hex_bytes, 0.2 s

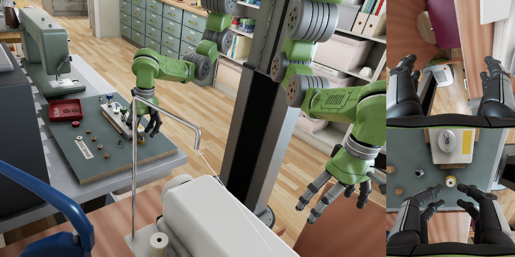R -110 552 842, 0 100 0, 80 0 60, 26, tips 18 -21 146, 18 20 146, -18 21 146, -18 -21 146. L 366 444 458, 0 100 0, -93 0 -38, 126, tips 18 74 147, 18 -74 147, -18 -74 147, -18 74 147. Base. Camera 625, 6 52 85, 99 -12 0

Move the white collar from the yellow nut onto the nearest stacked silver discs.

8087FD8A5800800800CBB800800800800800800800800800800800800800800800800800800000800800800800800800800800800800800800800800800
